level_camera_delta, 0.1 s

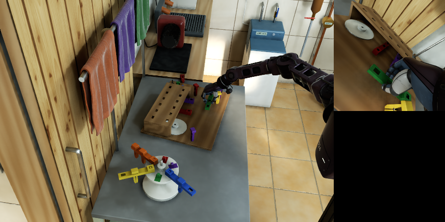R 230 1043 1307, 0 100 1, -97 0 25, 16, tips 13 25 104, 19 54 105, 5 53 105, -8 33 53, -18 33 48. Base. Camera 1093, 1 65 76, 100 -2 0

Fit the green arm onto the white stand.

R487460469500500500485t503527488i498485495m499485493r500500498l500500498 B500500500
